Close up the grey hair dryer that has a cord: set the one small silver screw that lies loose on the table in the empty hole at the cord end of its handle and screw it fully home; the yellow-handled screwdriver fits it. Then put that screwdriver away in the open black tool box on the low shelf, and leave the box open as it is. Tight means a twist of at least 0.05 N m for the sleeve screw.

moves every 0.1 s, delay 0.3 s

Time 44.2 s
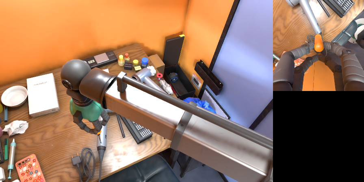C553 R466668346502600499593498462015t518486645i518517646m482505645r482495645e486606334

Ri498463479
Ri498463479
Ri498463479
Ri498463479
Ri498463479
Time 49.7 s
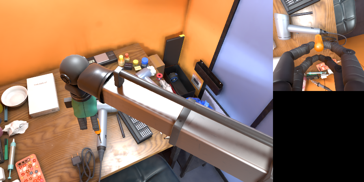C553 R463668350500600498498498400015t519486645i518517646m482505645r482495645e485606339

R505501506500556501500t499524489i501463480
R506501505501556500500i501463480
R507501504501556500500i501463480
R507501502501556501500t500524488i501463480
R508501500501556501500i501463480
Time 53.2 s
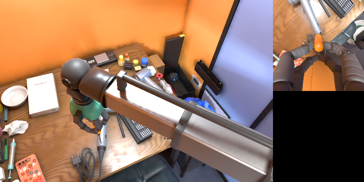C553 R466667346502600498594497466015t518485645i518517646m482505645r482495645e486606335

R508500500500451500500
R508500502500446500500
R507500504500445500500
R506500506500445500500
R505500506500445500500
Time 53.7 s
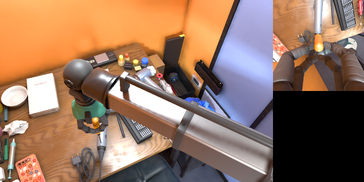C553 R469667346503600500591497541015t518485645i518517646m482505645r482495645e489606333

R504500507500445500500
R502500508500445500500
R500500508500445500500
R499500508500445500500
R498500508500445500500
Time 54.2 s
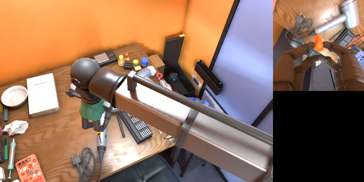C553 R472667350501600503509497600015t518485645i518517646m482505645r482495645e492606335

R496500507500445500500
R494500506500445500500
R493500505500445500500
R492500503500445500500
R491500501500445500500
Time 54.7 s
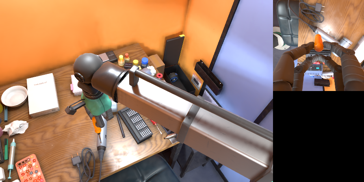C553 R470667354499600503424497565015t518485645i518517646m482505645r482495645e492606339

R492500499500445500500
R492500497500445500500
R493500496500445500500
R494500495500445500500
R495500493500445500500
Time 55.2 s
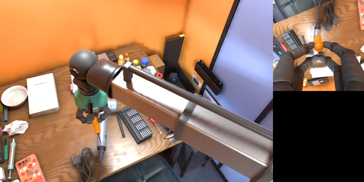C553 R466667354497600500406497465015t518485645i518517646m482505645r482495645e488606341

R496500492500445500500
R498500492500446499500
R500500492500445499500
R502500492500445500500
R503500493500447500500
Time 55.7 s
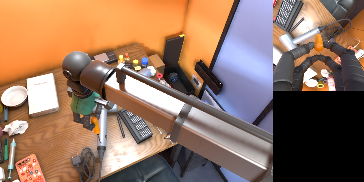C553 R463667351499600498484497401015t518485645i518517646m482505645r482495645e485606339

R503500495500457500500
R503500496500469500500
R502500498500484500500
R501500500500495500500
hold
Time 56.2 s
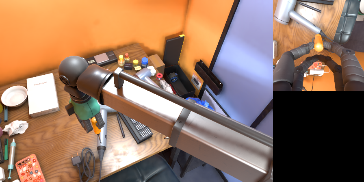C553 R464667347501600498570498428015t518485645i518517646m482505645r482495645e485606336

R500500500
hold
R500502500
R500503500
R500503500
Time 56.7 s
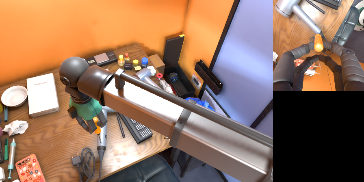C553 R464667347501600498576498435015t518485645i518517646m482505645r482495645e485606336

hold
hold
R498501501499512500500
R497501503499526500500
R496501506500539501500
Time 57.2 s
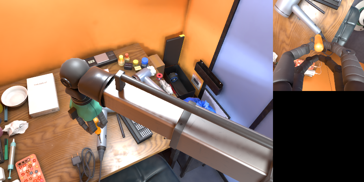C553 R465668347502600498576498435015t518485645i518517646m482505645r482495645e485607335

R495501508500550501500
R497501508499555501500
R498501509499555501500
R500501509500556501500
R502501509500556501500
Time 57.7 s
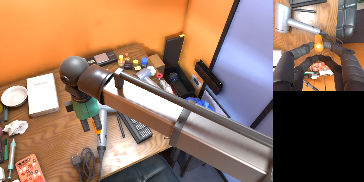C553 R463668349500600498519498402015t518486645i518517646m482505645r482495645e484607338

R504501508500556501500
R505501507500556501500
R506501505500556500500
R507501503501555500500
R507501502501555500500
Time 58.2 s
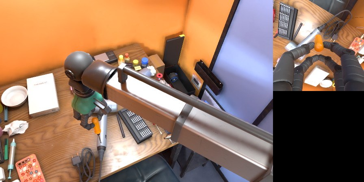C553 R465668353498600499424497435015t518486645i518517646m482505645r482495645e487607341

R508500500501556500500
R507501499501556500500
R507501496501556500500
R506501495501556500500
R504500494501556500500
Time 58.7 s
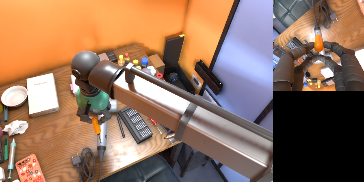C553 R469668354498600501406498534015t518485645i518517646m482505645r482495645e491607340

R503500493500556500500
R502501492500556499500
R500500492500555499500
R498500492500555499500
R496500493500556499500
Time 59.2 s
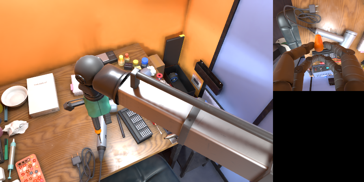C553 R472668351500600502484498599015t518485645i518517646m482505645r482495645e493607336

R495500493500556500500
R494501494500555500500
R492501496500555500500
R491501498500556499500
R491500499499554499500
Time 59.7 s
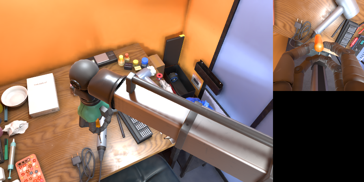C553 R470668347502600501578498563015t518485645i518517646m482505645r482495645e490607333

R493500500499544500500
R495501501500531500500
R497501501500517500500
hold
hold
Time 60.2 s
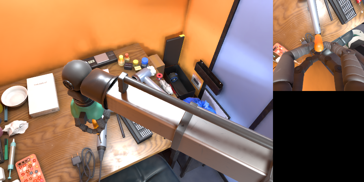C553 R466668346502600499597497475015t518485645i518517646m482505645r482495645e486607334

hold
R499499500
R500498500
R500498500
hold
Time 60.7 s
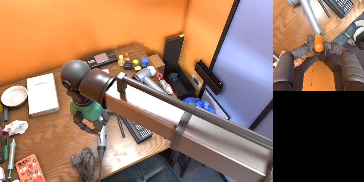C553 R466668346502600499594497466015t518485645i518517646m482505645r482495645e486606334

hold
R502500500500488500500
R504500499500475500500
R506500500500462500500i499463479
R507500501500451500500
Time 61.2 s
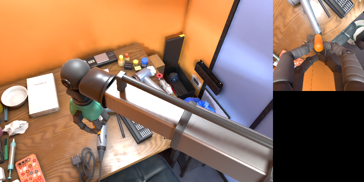C553 R466667346502600499596497473015t518485645i518517646m482505645r482495645e486606334

R508500502500446500500
R508500503500445500500
R506500505500445500500
R505500506500445500500
R504500507500445500500
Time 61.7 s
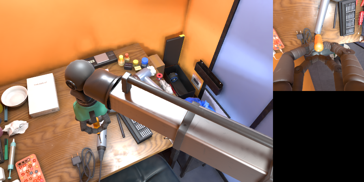C553 R470667346502600501586497551015t518485645i518517646m482505645r482495645e490606333

R502500508500445500500
R500500509500445500500
R499500508500445500500
R497500507500445500500
R496500507500445500500
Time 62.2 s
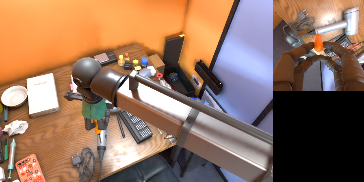C553 R472667351500600503488497599015t518485645i518517646m482505645r482495645e493606336

R494500506500445500500
R493500504500445500500
R492500503500445500500
R492500502500445500500
R492500499500445500500
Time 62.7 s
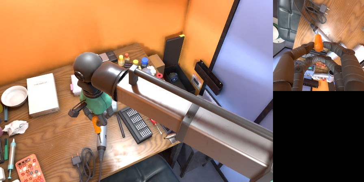C553 R469667354498600502412497548015t518485645i518517646m482505645r482495645e491606340

R492500497500445500500
R493500496500445500500
R494500495500445500500
R495500493500445500500
R496500492500445500500
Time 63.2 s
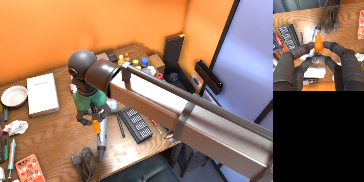C553 R465667354497600499415497447015t518485645i518517646m482505645r482495645e487606341

R498500492500446500500
R500500492500445500500
R502500493500445500500
R503500493500447500500
R503500494500457500500
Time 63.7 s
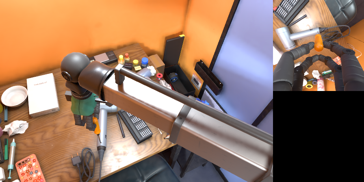C553 R463667350499600497505497400015t518485645i518517646m482505645r482495645e485606338

R503500496500469500500
R502500498500483500500
hold
hold
hold
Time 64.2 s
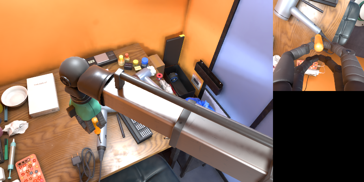C553 R464667347501600498576498435015t518485645i518517646m482505645r482495645e485606336

R500501500
R500502500
R500503500
hold
hold
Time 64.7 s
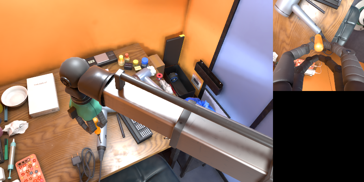C553 R464668347501600498576498435015t518485645i518517646m482505645r482495645e485606336

R497501502499512500500
R496501504499525500500
R496501506499539501500
R496501507500550501500
R496501508500555501500
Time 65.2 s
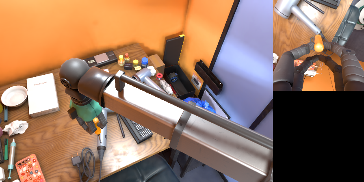C553 R464668347502600498567497426015t518486645i518517646m482505645r482495645e484607336

R498501509499556501500
R500501509499556501500
R501501509500556501500
R503501508501556501500
R505501507501556501500
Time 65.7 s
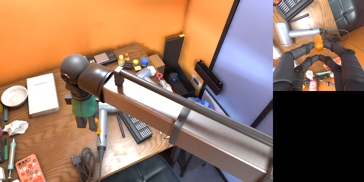C553 R464668351500600498468498405015t518486645i518517646m482505645r482495645e485607340

R506501506500556501500
R507501504501556501500
R507501502501555501500
R507501500501556500500
R507501499501556500500
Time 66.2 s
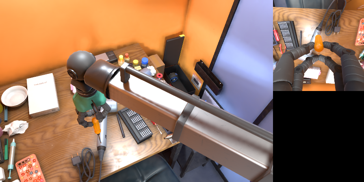C553 R466668354498600499404498472015t518485645i518517645m482505645r482495645e489607341

R506501497501556500500
R505501495501556500500
R504501494501556499500
R503501493501556499500
R501501493501556499500
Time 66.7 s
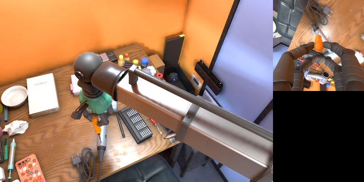C553 R471668353498600502436498577015t518485645i518517645m482505645r482495645e493607338

R500501493500555499500
R498501493500556499500
R496501493500556499500
R495501493500556499500
R493501495499556499500
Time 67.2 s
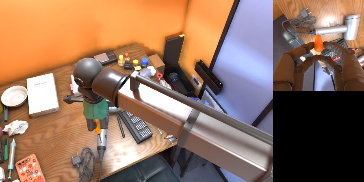C553 R472668349500600502525498597015t518485645i518517645m482505645r482495645e492607334

R492501496499556499500
R491501498499556499500
R491501499499554499500
R492501500499544500500
R495501501500532500500
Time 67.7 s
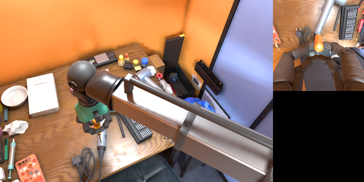C553 R469668346502600500597498525015t518485645i518517645m482505645r482495645e488607333

R497500501499517500500
R498501500499506500500
R499501500
hold
hold
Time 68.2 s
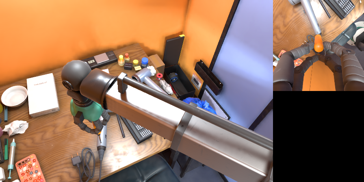C553 R466668346502600499594498466015t518485645i518516646m482505645r482495645e486607334

R499499501
R499498501
R500498500
hold
hold
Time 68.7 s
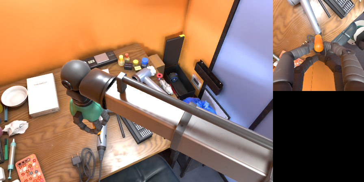C553 R466668346502600499594498466015t518485646i518516646m482505645r482495645e486606334

hold
R502500500500488500500
R504500500500474500500
R506500500500461500500
R507500500500451500500
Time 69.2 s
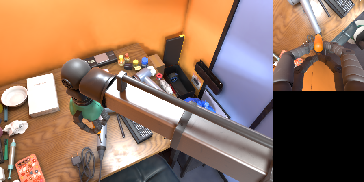C553 R466667346502600499598498478015t518485646i518516646m482505645r482495645e486606334

R508500502500446500500
R508500504500445500500
R506500505500445500500
R505500506500445500500
R504500507500445500500
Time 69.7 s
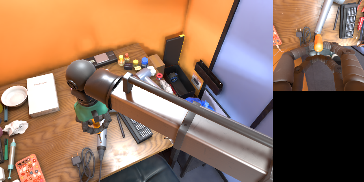C553 R470667347502600501580498560015t518485646i518516646m482505645r482495645e490606334

R502500508500445500500
R500500508500445500500
R499500508500446500500
R497500508500446500500
R496500507500445500500
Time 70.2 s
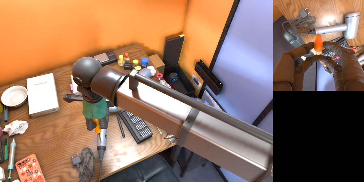C553 R472667351500600502477498597015t518485646i518516646m482505645r482495645e492606336

R494500506500445500500
R493500504500445500500
R492500503500445500500
R492500501500445500500
R492500499500445500500
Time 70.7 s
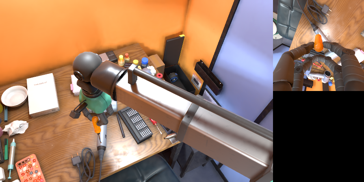C553 R469667354498600502408498538015t518485646i518516646m482505645r482495645e491606340

R492500497500445500500
R493500496500445500500
R494500495500445500500
R495500494500445500500
R496500493500445500500
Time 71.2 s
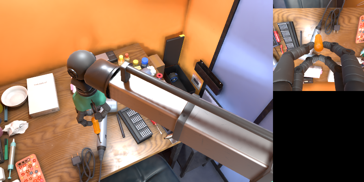C553 R465667354498600499421498438015t518485646i518516646m482505645r482495645e487606341

R498500492500445500500
R500500492500445500500
R502500492500445500500
R503500492500447500500
R503500494500457500500
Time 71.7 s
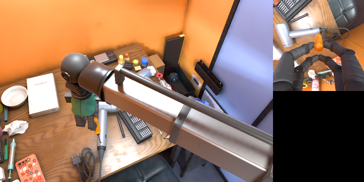C553 R463667349500600498526498403015t518485646i518516646m482505645r482495645e485606338

R503500496500469500500
R502500498500483500500
hold
hold
hold
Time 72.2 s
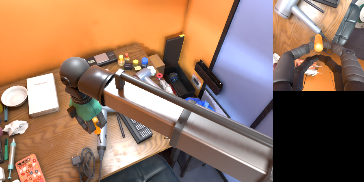C553 R464667347501600498576498435015t518485646i518516646m482505645r482495645e485606336

R500502500
R500504500
hold
hold
R499501501
hold
